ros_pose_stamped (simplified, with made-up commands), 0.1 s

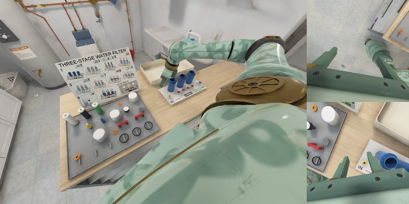R 408 -423 151, 24 12 -96, 42 -91 -1, 50. L 318 466 334, 0 0 -100, 0 -100 0, 110. Base. Head -43 52. Camera 98 -51 576, 44 -42 -79, -69 -73 0
right_pose: {position: {x: 0.4075, y: -0.4225, z: 0.1510}, orientation: {x: -0.967, y: -0.213, z: -0.132, w: 0.034}}
right_gripper: {position: 0.0497}
left_pose: {position: {x: 0.3177, y: 0.4661, z: 0.3339}, orientation: {x: -1.000, y: 0.000, z: 0.000, w: 0.001}}
left_gripper: {position: 0.1100}
base: {forward: 0.0000, left: 0.0000, turn_left: 0.000}
head: {pan: -0.757, tilt: 0.914}

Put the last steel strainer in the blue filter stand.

right_pose: {position: {x: 0.4124, y: -0.3765, z: 0.1437}, orientation: {x: -0.984, y: -0.137, z: -0.115, w: 0.021}}
left_pose: {position: {x: 0.3177, y: 0.4662, z: 0.3339}, orientation: {x: -1.000, y: 0.000, z: 0.000, w: 0.000}}
head: {pan: -0.755, tilt: 0.914}
